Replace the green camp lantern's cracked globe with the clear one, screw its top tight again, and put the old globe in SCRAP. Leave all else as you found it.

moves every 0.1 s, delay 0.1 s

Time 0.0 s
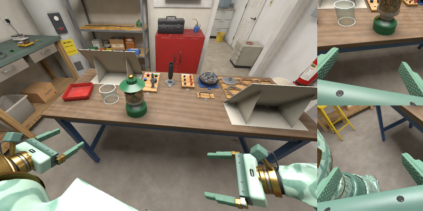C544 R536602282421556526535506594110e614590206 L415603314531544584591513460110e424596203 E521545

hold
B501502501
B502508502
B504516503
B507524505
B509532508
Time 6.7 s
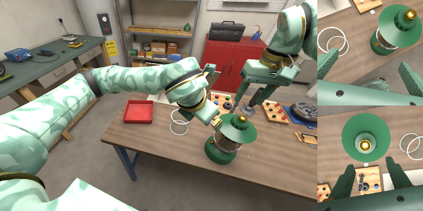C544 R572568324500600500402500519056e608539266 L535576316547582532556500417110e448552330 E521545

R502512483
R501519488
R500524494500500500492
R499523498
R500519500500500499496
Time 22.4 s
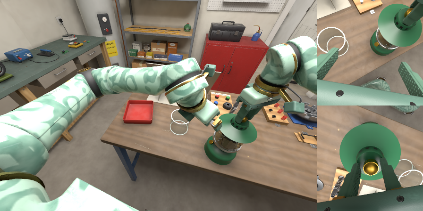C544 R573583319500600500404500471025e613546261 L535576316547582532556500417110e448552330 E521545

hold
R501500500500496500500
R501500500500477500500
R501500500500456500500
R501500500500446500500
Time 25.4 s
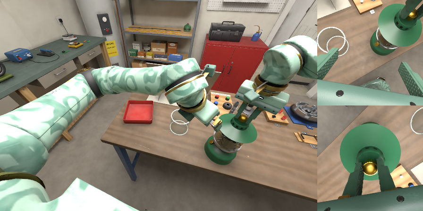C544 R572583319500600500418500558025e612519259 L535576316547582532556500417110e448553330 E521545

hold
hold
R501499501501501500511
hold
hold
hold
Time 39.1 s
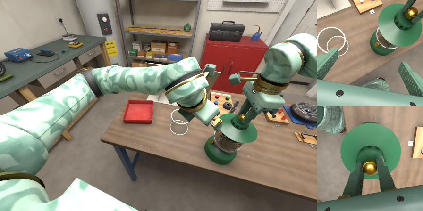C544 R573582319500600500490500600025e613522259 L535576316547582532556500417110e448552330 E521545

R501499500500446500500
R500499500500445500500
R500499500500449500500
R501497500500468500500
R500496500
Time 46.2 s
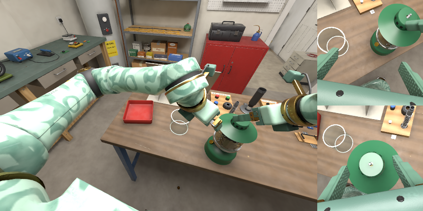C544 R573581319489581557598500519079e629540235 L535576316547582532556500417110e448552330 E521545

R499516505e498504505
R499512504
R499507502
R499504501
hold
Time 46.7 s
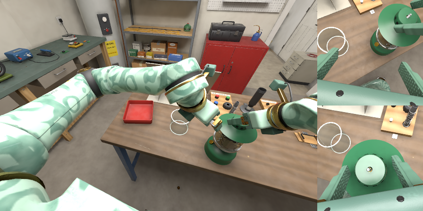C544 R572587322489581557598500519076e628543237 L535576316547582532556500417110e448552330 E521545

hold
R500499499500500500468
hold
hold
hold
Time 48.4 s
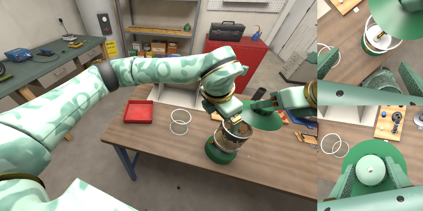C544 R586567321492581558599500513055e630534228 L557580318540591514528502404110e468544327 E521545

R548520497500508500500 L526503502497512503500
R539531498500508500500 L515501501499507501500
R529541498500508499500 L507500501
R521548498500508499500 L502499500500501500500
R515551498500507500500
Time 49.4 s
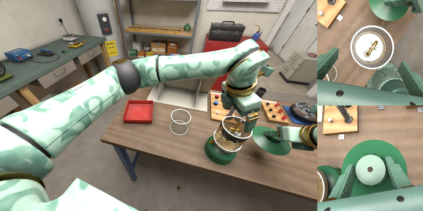C544 R617612320508581558599500486055e631552220 L567581319537593504512500401110e476543324 E521545

R503548499
R500543499500501500500
R498530499
R498519500
R498512500
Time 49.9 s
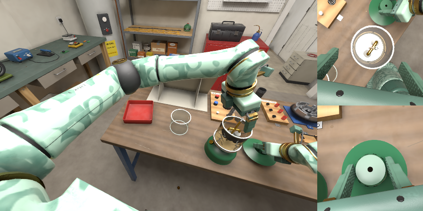C544 R618634320510581558598500483055e628561223 L567581319537593505512500401110e476543324 E521545

R498509499500500500525
R499505499
hold
hold
hold
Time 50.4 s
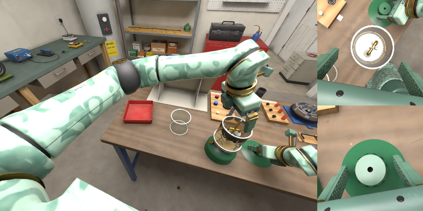C544 R618638320510581558598500483080e628563224 L567581319537593504512500401110e476543324 E521545

hold
R500499500
R500498500
R499495499
R499489497
R499479493e506486492
R500470491500500500511
R504462494501501500500
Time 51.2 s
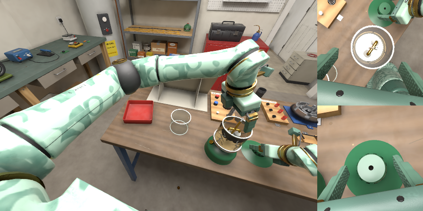C544 R618631318510581558598500483080e630558220 L567581319537593504512500401110e476543324 E521545

R509458498502502500515
R514462502502503500500
R516468506503504499505
R513478505
R508486503501501500500
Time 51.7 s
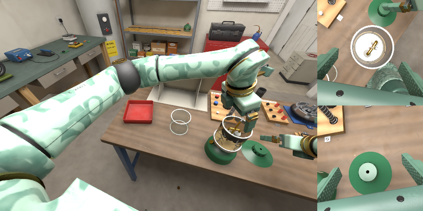C544 R624612318514578561597500478110e632551216 L567581319537593504512500401110e476543324 E521545

R503494501501501500500
hold
R500499500
hold
hold
L501504499
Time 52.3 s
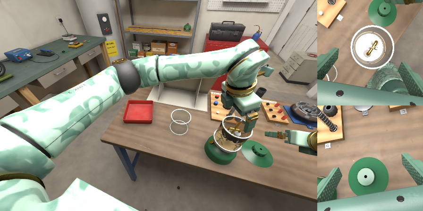C544 R626609319515578561597500477110e632550216 L567581319537593504512500401110e476543324 E521545

L504509498
L507516498
L508521498500501500500
L508521498
L507518499
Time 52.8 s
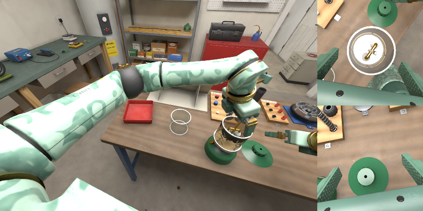C544 R626609319515578561597500477110e632551216 L571589318537593504511500401110e479548322 E521545

L506517500
L506517500
L506514500
L504510501501500500500
L502506500
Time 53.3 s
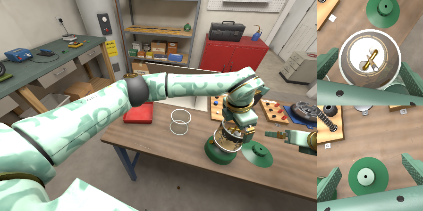C544 R626609319515578561597500477110e632551216 L574598319537593504511500401110e482552319 E521545

L500503499
hold
hold
hold
L500499500500500500486
hold
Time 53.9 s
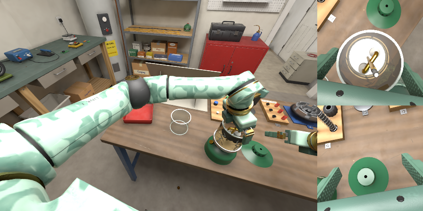C544 R626609319515578561597500477110e632551216 L574599318537593505511500401110e482553319 E521545

hold
hold
hold
L499499500500500500490
hold
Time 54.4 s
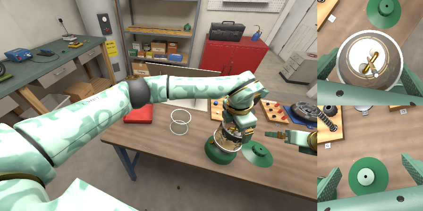C544 R626609319515578561597500477110e632551216 L574599319537593505511501401104e482553319 E521545

hold
L500499499
hold
hold
hold
L499498499
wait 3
L500493499
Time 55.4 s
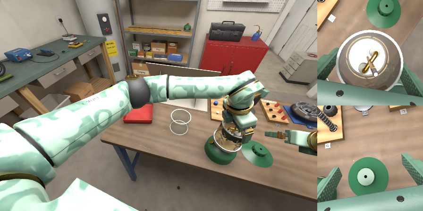C544 R626609319515578561597500477110e632551216 L574599318537593505511501401104e482553319 E521545

L500486499
L500476499
R499499500 L500466499
R495499505500499500500 L500454499
R490497511499497500500 L499447499499500499500e504473500
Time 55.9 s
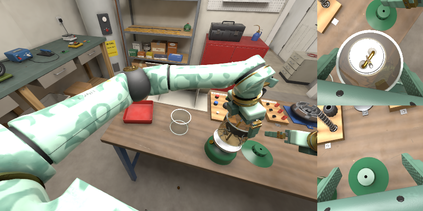C544 R625609320514578561597500477110e632551217 L575584318537593505511501401104e483543320 E521545

R482495521499495500500 L499443500
R475494530499493500500 L496444501
R468493536498491500500e491500539 L486453503500497500500
R464492539499490500500e488498543 L473463505500494501500
R460492537499490500500 L458479508500492501500
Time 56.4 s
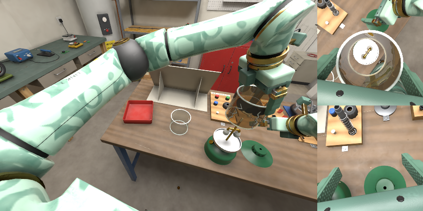C544 R611607336505579560600500492110e627551234 L568558320536593506516500401104e479528321 E521545

R457493534499489500500 L448492510500490501500
R454494531500488500500 L444502511499489501500
R452496527500488500500 L445508511499489502500
R449497523500488501500 L445514511499488502500
R448498518500488501500 L447520510499488502500e453517508
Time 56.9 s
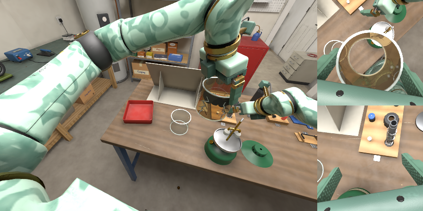C544 R585604353492580559599500514110e618552253 L540559326533593513536500407104e453530330 E521545

R447500513501488500500 L449525510500489501500
R446501509501489500500 L451528510500489501500
R444502504501489501500 L451530509500488501500
R445503500501489501500 L451530509500488501500
R445505496501489501500e482503515 L451530509500489501500
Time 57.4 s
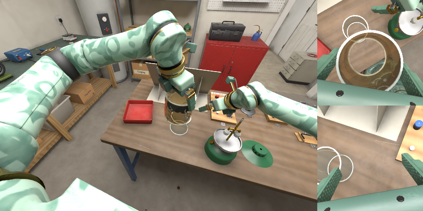C544 R556605357479580556594500535110e607554265 L513574331529594520555500416104e427540330 E521545

R446505493502489501500 L451529509500489501500
R449505490502490501500 L451529509500489500500
R456505489501492500500 L452528509500489500500
R469504492501494500500 L452528509501488500500
R481502495501496501500 L452528509501488500500
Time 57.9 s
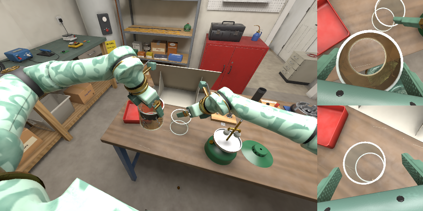C544 R531609353469578554587500550110e598557271 L487590337525593526571500430104e402549319 E521545

R491500497 L455526508501490500500
L460522508501491500500
L471516505501493500500
R501500500 L482510503500496500500
L492504501500498500500
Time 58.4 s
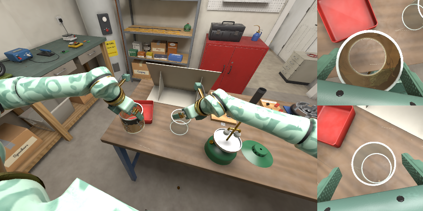C544 R529609352468578554586500551110e598557271 L469601341522593530581500441104e387550307 E521545

hold
hold
hold
hold
R500504501
R499509502
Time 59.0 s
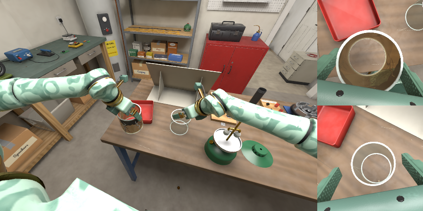C544 R529610353468578554586500551110e597558272 L468601341522593531581500442104e386549306 E521545

R498516504
R497520505
R497520506
R497518505
R497517505
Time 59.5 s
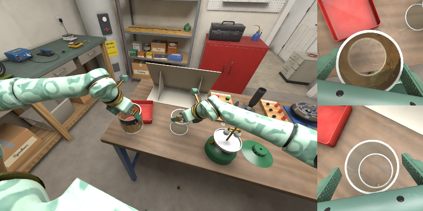C544 R528619356468578554586500551110e593564272 L468601341522593531581500442104e386549306 E521545

R497516505
R497512504
R497509503
R499505502
R500503500
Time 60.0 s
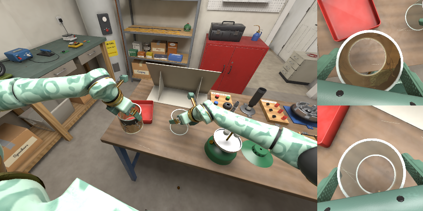C544 R526626358468578554586500551110e588567273 L468601341522593531581500442104e386549306 E521545

hold
hold
R500499499500500500486
hold
hold
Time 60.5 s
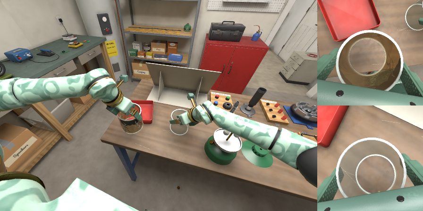C544 R526626358468578554586500551103e588567273 L468601341522593531581500442104e386549306 E521545

hold
hold
R500499500500500500490
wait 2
R500499499
R500498499
R500493499
R500485499
R501473499
R503460498500501500500
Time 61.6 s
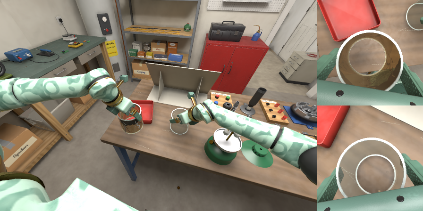C544 R526622358468578554586500551103e590564273 L468601341522593531581500442104e386549306 E521545

R508453495500502500500
R512450491500503500500
R518451486500504500500
R523454482500505500500
R525456481499506500500e525470486
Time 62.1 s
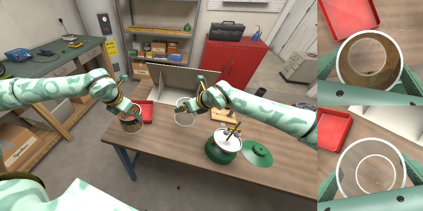C544 R533597353471578556589500546103e602550270 L468601341522593531581500442104e386549306 E521545

R526456481499506500500
R526457480500506500500
R526457480500506500500
R526456480500506500500
R526456480500506500500
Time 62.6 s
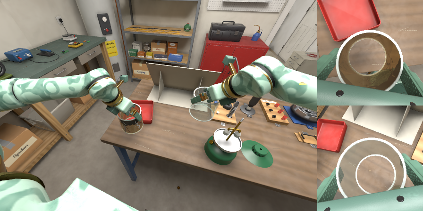C544 R548572341478578559594500535103e614535260 L468601341522593531581500442104e386549306 E521545

R528457479500507500500
R530461477500507500500
R534472473500507500500
R537485471500506500500
R532501475500505500500
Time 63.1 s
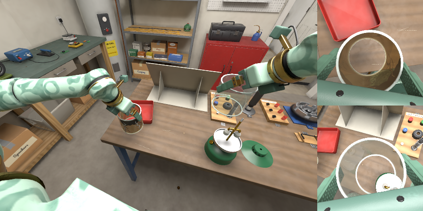C544 R563556329485578561597500524103e624527244 L468601341522593531581500442104e386550306 E521545

R524511481500504500500
R514515489
R505513496
R500508499
hold
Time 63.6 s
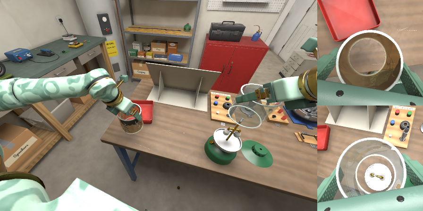C544 R572562323488578562598500519103e628531236 L468601341522593531581500442104e386549306 E521545

hold
hold
hold
R500505499
R500514498
R500527497
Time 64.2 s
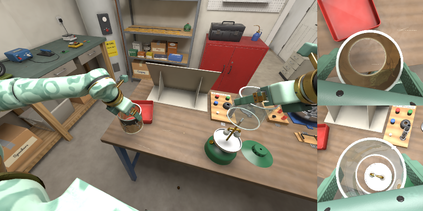C544 R572565322488578562598500519103e628533236 L468601341522593531581500442104e386549306 E521545

R500538496e502514496
R500545497
R500545498
R500539498
R500530498
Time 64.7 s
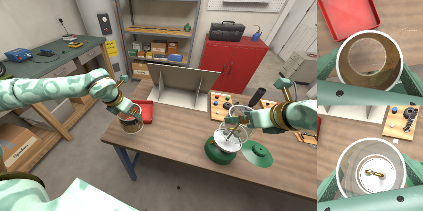C544 R572588322488578562598500519103e628543235 L468601341522593531581500442104e386550306 E521545

R500520499
R500515499
R500508499
hold
hold
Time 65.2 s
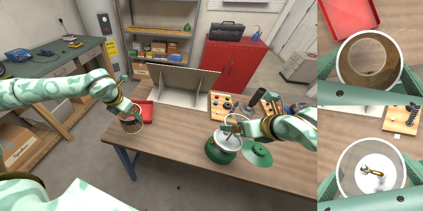C544 R572595322488578562598500519103e628547235 L468601341522593531581500442104e386550306 E521545

hold
hold
hold
R499498499
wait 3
R500500499
R500502499
R500503500
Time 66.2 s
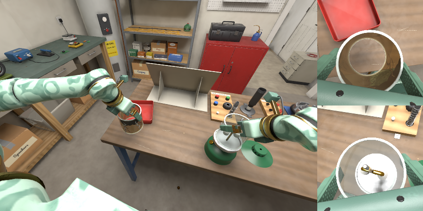C544 R572596322488578562598500519103e628547235 L468601341522593531581500442104e386550306 E521545

R500504500
R499504499
R499504499
R500504499
R500505499
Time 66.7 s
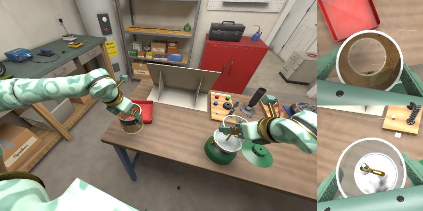C544 R572599322488578562598500519103e628549235 L468601341522593531581500442104e386550306 E521545

R500504499
R500503499
R500502500
hold
R500499499
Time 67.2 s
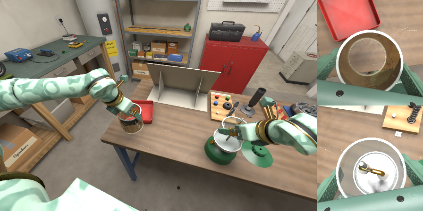C544 R572600322488578562598500519103e628550235 L468601341522593531581500442104e386550306 E521545

hold
hold
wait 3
R500500500500500499510
hold
R500500500500500500500
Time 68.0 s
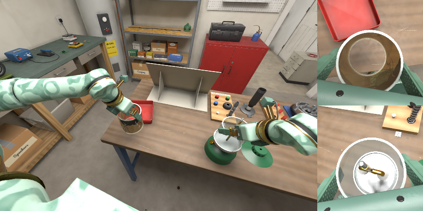C544 R572600322488578562598500519110e628550235 L468601341522593531581500442104e386550306 E521545

hold
R500497498
R500491496
R501482492
R503471485
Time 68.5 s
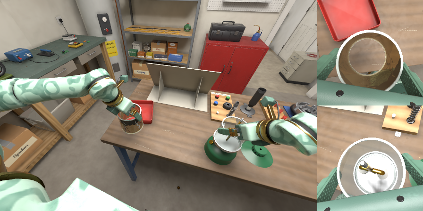C544 R572597321488578562598500519110e628548234 L468601341522593531581500442104e386550306 E521545

R507465476
R514469467499502500500
R523479462498504500500
R533493462498507500500
R539508470498509500494
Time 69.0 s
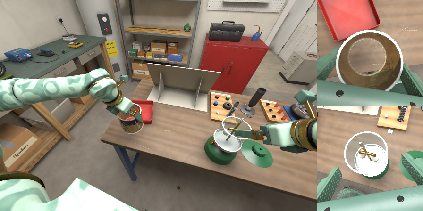C544 R580583305491578561599500515110e633541214 L468601341522593531581500442104e386550306 E521545

R539523487498509500500
R538534502498509500493
R536540512498509500500
R533542516499509500494e499509511
R532543517499509499500
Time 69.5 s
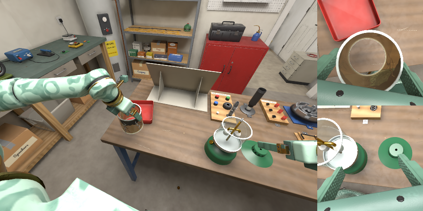C544 R600599304500580560600501498092e633545208 L468601341522593531581500442104e386550306 E521545

R532541517499508499495
R530539516500508499500
R525532513500507499500
R517522509500505500500
R510512505500503500500
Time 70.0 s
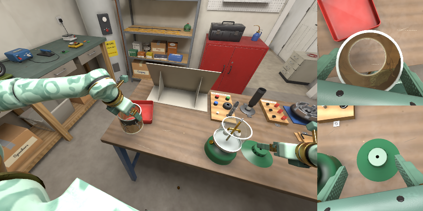C544 R616620313509581558599500484087e632552215 L468601341522593531581500442104e386550306 E521545

hold
hold
hold
R500500500
R500502501
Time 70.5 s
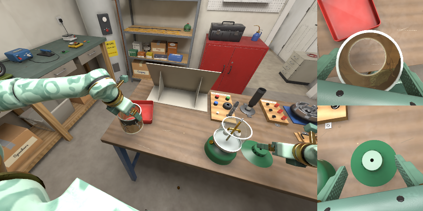C544 R617621313510581557599500483087e632553216 L468601341522593531581500442104e386550306 E521545

R500507503
R501513506
R502521508
R502525510501500500493
R502524509
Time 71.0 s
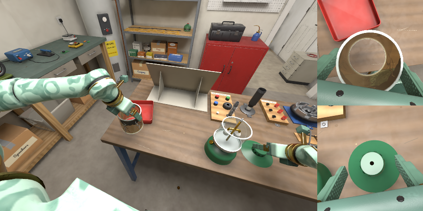C544 R618630317510581558599500483084e630557221 L468601341522593531581500442104e386550306 E521545

R501519507500500500492
R501515505e497504510
R501511504e498502507
R500505502
R500502500
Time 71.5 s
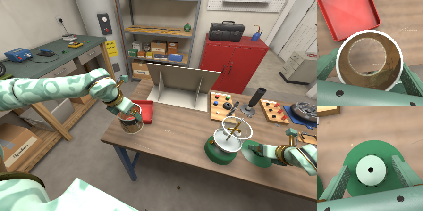C544 R618637320510581558599500483076e628560225 L468601341522593531581500442104e386550306 E521545

hold
hold
R499499500500500500468
hold
hold
hold
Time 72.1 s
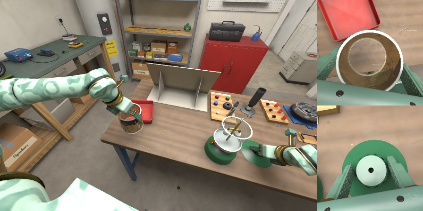C544 R618638320510581558599500483055e628561225 L468601341522593531581500442104e386550306 E521545

hold
hold
R500493499
R500485499
R500471500
R499459500500499500500
